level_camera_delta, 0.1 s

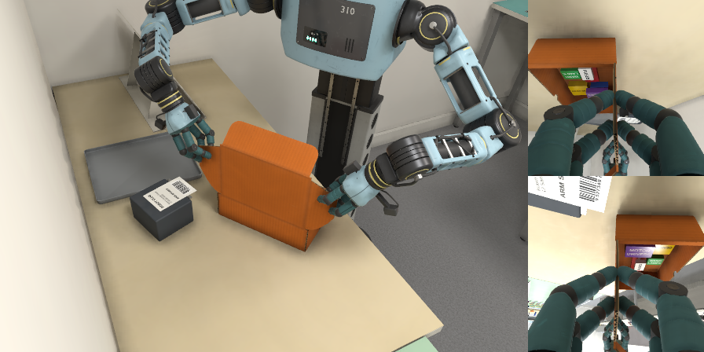R -124 672 865, 52 80 -31, 48 3 88, 0, tips 19 -5 130, 19 8 130, -19 6 130, -19 -6 130. L 167 671 704, -54 80 27, -49 -4 -87, 0, tips 19 5 130, 19 -8 130, -19 -6 131, -19 6 130. Base. Camera 858, 2 65 76, 100 -3 0

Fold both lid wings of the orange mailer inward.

R500499502500500500500t500523485i500466475m500466473r500532476 L501500502t500477485i500534475m500536473r500468475 B501500500
